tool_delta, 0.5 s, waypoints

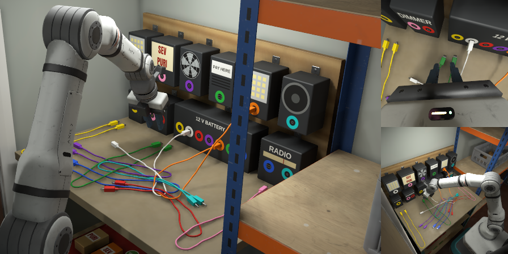R -85 582 1358, 18 91 38, 91 -1 -42, 27. Camera 667, 2 40 92, 100 -4 0

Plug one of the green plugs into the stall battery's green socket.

R495531536485509529500
